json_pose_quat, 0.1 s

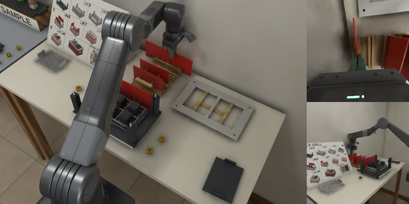R 788 112 93, 6 1 -100, -100 0 -6, 3. Base. Camera -95 -343 984, 53 33 -78, 55 -84 2
{"arm": {"position": [0.788, 0.112, 0.093], "rotation": [0.024, -0.706, 0.707, -0.020], "gripper": 0.003}, "base": [0.000, 0.000, 0.000]}

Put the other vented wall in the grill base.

{"arm": {"position": [0.788, 0.112, 0.112], "rotation": [0.024, -0.706, 0.707, -0.019], "gripper": 0.000}}
